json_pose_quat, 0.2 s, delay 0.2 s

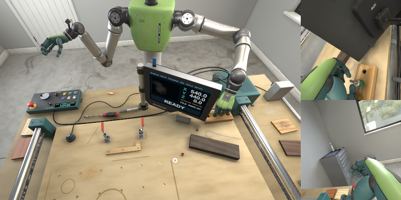R 420 -524 357, 88 -3 -48, 10 -97 23, 60, tips 15 9 124, 21 83 126, 4 84 125, -12 84 122, -27 89 109. L 524 465 140, 5 10 -99, -89 46 1, 10, tips 18 -29 107, 18 -63 108, 6 -44 65, -10 -41 58, -22 -41 52. Camera 1066 165 884, -60 -10 -79, -16 99 -1
{"right": {"position": [0.420, -0.524, 0.357], "rotation": [0.074, 0.855, 0.100, 0.504], "gripper": 0.060, "thumb": [0.015, 0.009, 0.124], "index": [0.021, 0.083, 0.126], "middle": [0.004, 0.084, 0.125], "ring": [-0.012, 0.084, 0.122], "little": [-0.027, 0.089, 0.109]}, "left": {"position": [0.524, 0.465, 0.140], "rotation": [0.045, -0.517, 0.854, 0.031], "gripper": 0.010, "thumb": [0.018, -0.029, 0.107], "index": [0.018, -0.063, 0.108], "middle": [0.006, -0.044, 0.065], "ring": [-0.010, -0.041, 0.058], "little": [-0.022, -0.041, 0.052]}}

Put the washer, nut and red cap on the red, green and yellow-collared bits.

{"right": {"position": [0.444, -0.476, 0.315], "rotation": [0.077, 0.865, 0.232, 0.437], "gripper": 0.048, "thumb": [0.015, 0.016, 0.124], "index": [0.021, 0.077, 0.126], "middle": [0.004, 0.079, 0.125], "ring": [-0.012, 0.080, 0.122], "little": [-0.028, 0.082, 0.109]}, "left": {"position": [0.545, 0.466, 0.195], "rotation": [0.043, -0.501, 0.864, 0.010], "gripper": 0.012, "thumb": [0.017, -0.027, 0.107], "index": [0.017, -0.067, 0.108], "middle": [0.006, -0.043, 0.074], "ring": [-0.010, -0.041, 0.062], "little": [-0.021, -0.040, 0.058]}}
